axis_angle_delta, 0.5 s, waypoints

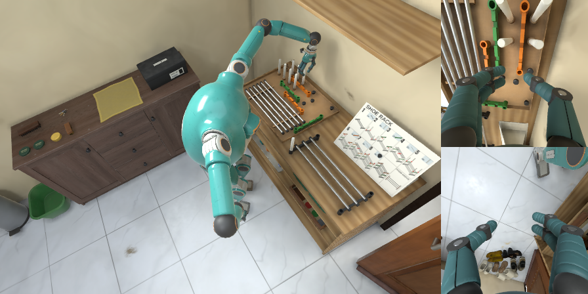R 124 -393 636, -1 2 -100, 34 94 2, 59, tips 0 -39 145, 12 37 146, -12 37 146. L 418 553 906, -7 -5 -100, 78 62 -9, 30, tips 0 24 145, 12 -23 146, -12 -23 146. Base. Camera 309 -793 2115, -22 50 -84, 97 20 -14

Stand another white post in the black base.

right position: 0.0 0.0 0.0; rotation: 0.48 0.16 0.86 0.1; gripper: 6.0; thumb: 0.0 0.0 0.0; index: 0.0 0.0 0.0; middle: 0.0 0.0 0.0
left position: 0.0 6.6 -1.6; rotation: 0.95 -0.25 -0.17 0.4; gripper: 3.0; thumb: 0.0 0.0 0.0; index: 0.0 0.0 0.0; middle: 0.0 0.0 0.0
base: 0.0 0.0 0.0
